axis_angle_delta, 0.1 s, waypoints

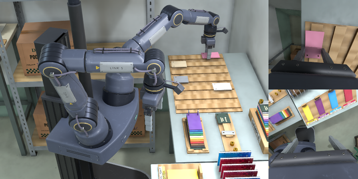R 358 -225 313, 0 0 -100, 0 -100 0, 110. L 391 711 14, 0 0 -100, 34 -94 0, 57. Base. Camera 651 -1148 1170, -29 74 -61, 94 34 -4

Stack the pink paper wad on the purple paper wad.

right position: 0.0 0.0 0.0; rotation: 0.74 -0.67 -0.03 0.1
left position: 0.3 -3.8 3.8; rotation: -0.01 0.01 -1.00 5.7; gripper: 4.7
base: 0.0 0.0 0.0
